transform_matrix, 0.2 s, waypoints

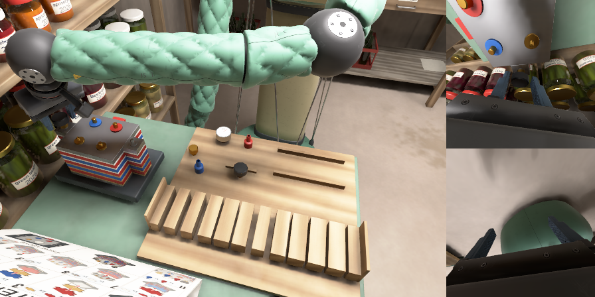R 267 -297 198, -36 34 -87, -87 -46 18, 110. L 792 -371 995, -14 -39 -91, 94 -34 0, 43. Base. Camera 1115 158 1441, -62 -25 -74, -37 93 -1
right matrix: 0.335 -0.872 -0.357 0.267 -0.822 -0.456 0.341 -0.297 -0.460 0.180 -0.870 0.198; gripper: 0.110
left matrix: 0.310 0.940 -0.144 0.792 0.854 -0.342 -0.393 -0.371 -0.418 -0.001 -0.908 0.995; gripper: 0.043
base: 0.000 0.000 0.000

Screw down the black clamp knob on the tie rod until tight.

right matrix: 0.336 -0.872 -0.357 0.267 -0.822 -0.456 0.341 -0.297 -0.460 0.179 -0.870 0.198
left matrix: -0.072 0.997 0.031 0.790 0.906 0.078 -0.416 -0.372 -0.418 -0.002 -0.909 0.994; gripper: 0.048
